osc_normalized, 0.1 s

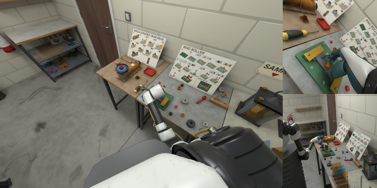R 464 -329 55, 2 -7 -100, 76 -64 6, 22, tips 15 29 124, 24 65 125, 6 66 125, -10 42 57, -22 41 51. Base. Head -22 52. Camera 60 -32 701, 57 -23 -79, -38 -93 0

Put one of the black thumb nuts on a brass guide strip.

[0.031, -0.050, 0.067, 0.004, 0.006, -0.001, 0.21, 0.000, 0.000, 0.000, 0.000, 0.000, 0.000, 0.000, 0.000, 0.000, 0.000, -0.001, 0.013, 0.002, -0.003, 0.007, 0.000, 0.000, 0.000, 0.000, 0.000]
